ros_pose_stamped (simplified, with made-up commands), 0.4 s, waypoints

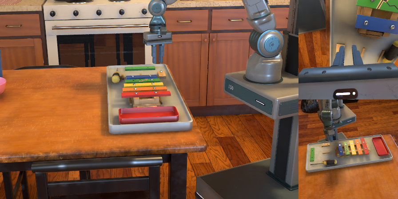R 459 -195 114, 0 0 -100, 99 -10 0, 19. Camera 1244 1421 630, -39 -85 -36, -91 42 -1
pose: {position: {x: 0.4594, y: -0.1947, z: 0.1139}, orientation: {x: 0.742, y: 0.670, z: -0.002, w: 0.001}}
gripper: {position: 0.0185}

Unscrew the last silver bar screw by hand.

pose: {position: {x: 0.5007, y: -0.1403, z: 0.1122}, orientation: {x: 0.962, y: 0.273, z: 0.000, w: -0.002}}
